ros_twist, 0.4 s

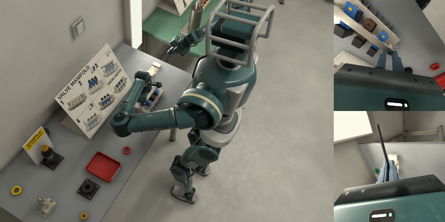R 411 -287 121, 57 4 -82, -82 -5 -58, 5. L 382 84 89, -1 0 -100, -44 90 0, 17. Base. Camera -80 877 1419, 20 -51 -84, -88 -46 7

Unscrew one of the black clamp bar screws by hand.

right_twist: {linear: {x: 0.000, y: 0.000, z: 0.000}, angular: {x: 0.00, y: 0.00, z: 0.00}}
right_gripper: {position: 0.000}
left_twist: {linear: {x: -0.001, y: 0.000, z: 0.001}, angular: {x: -0.03, y: -0.01, z: -2.16}}
left_gripper: {position: 0.000}
cmd_vel: {linear: {x: 0.000, y: 0.000}, angular: {z: 0.000}}
